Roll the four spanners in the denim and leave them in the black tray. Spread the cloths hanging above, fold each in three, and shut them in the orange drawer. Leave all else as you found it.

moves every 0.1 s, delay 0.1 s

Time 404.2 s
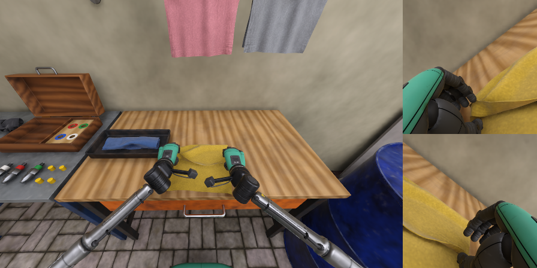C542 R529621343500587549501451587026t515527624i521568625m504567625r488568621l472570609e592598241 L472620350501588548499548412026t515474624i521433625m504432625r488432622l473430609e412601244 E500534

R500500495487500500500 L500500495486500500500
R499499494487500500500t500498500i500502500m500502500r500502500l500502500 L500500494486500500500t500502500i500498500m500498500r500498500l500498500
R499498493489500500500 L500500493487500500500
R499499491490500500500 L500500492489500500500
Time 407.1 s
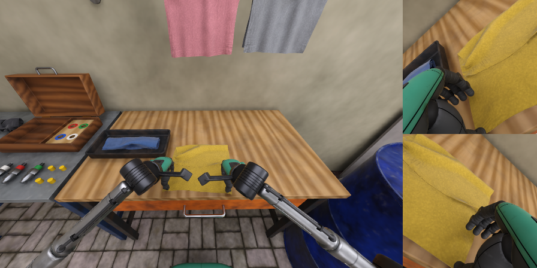C542 R524617316500600501501499600052t515514624i521580625m504580625r488581622l473583609e592597246 L469616319501600502499502400052t515487624i521420625m504419625r487420622l473418609e406598243 E500534

R502510499 L498510500500500501500
R502511499 L498511500
R502511499 L498511500
R501509499 L498509500
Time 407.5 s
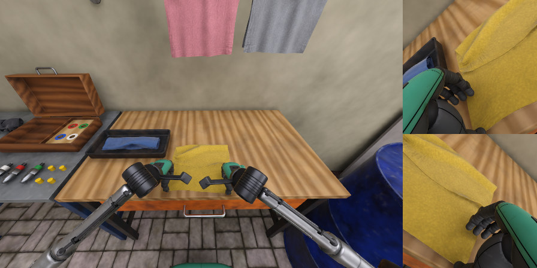C542 R525622315500600501501499600052t515514624i521580625m504580625r488581622l473583609e593597244 L469620320500600502499502400052t515487624i521420625m504419625r487420622l473418609e406598241 E500534

R501506499499500500500 L498506500
L499503500
hold
hold
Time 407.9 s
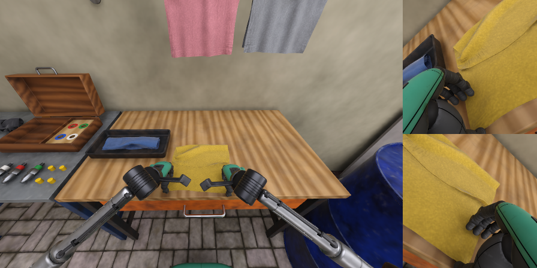C542 R525624315500600500501500600052t515514624i521580625m504580625r488581622l473583609e593597243 L468623320500600502499502400052t515487624i521420625m504419625r487420622l473418609e405598240 E500534

hold
R500500500 L500501500
R500502500 L500502500
R500503500 L500502500
R500503500 L500502500
R500503499 L500503500
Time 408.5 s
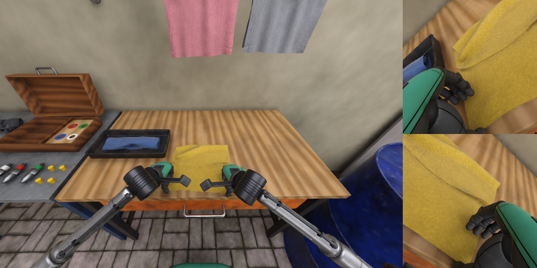C542 R525624315500600500501500600051t515514624i521580625m504580625r488581622l473583609e593597243 L468623320500600502499502400052t515487624i521420625m504419625r487420622l473418609e405598240 E500534

R500503499 L500503500
Rm500501500 L500503500
L500503500
L500503500
